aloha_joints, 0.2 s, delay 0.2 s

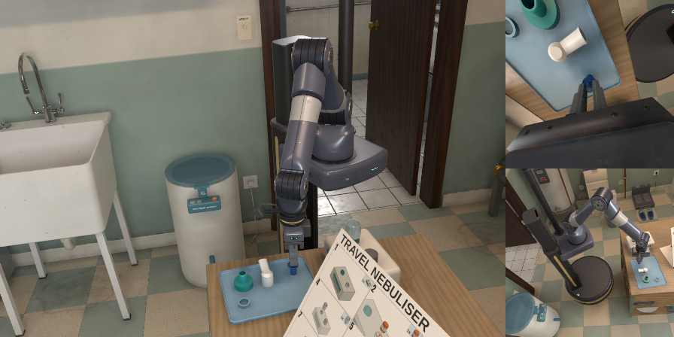R joints 50 54 77 -1 48 -110, 385 -394 54, 0 -1 -100, -86 50 0, 13. Torso joints 530. Base. Camera 1190 -926 834, -78 42 -47, 51 86 -7
[0.878, 0.946, 1.351, -0.012, 0.841, -1.915, 0.12, 0.530, 0.000, 0.000, 0.000]

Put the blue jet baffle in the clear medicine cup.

[0.878, 0.931, 1.351, -0.012, 0.856, -1.915, 0.07, 0.530, 0.000, 0.000, 0.000]
